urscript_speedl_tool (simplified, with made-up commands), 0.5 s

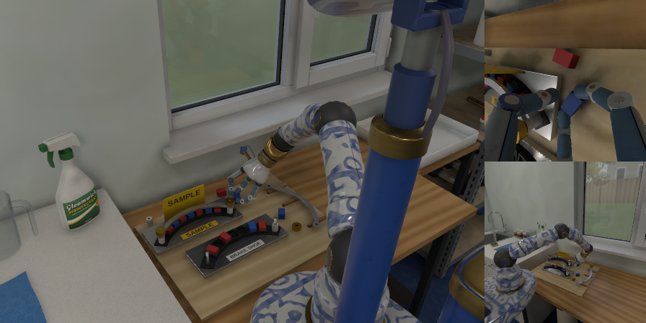R -10 861 1112, -59 80 -7, 80 60 10, 27, tips 0 -18 145, 21 9 146, -21 10 146. Base. Camera 905, 1 55 83, 100 -1 0

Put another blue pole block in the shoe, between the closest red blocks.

speedl(in_tool([-0.060, -0.105, -0.107, 0.01, -0.16, -0.20]), a=5)
rq_move(233)
set_thumb([0.000, 0.000, 0.000])
set_index([0.000, 0.000, 0.000])
set_middle([0.000, 0.000, 0.000])
set_base([0.000, 0.000, 0.000])
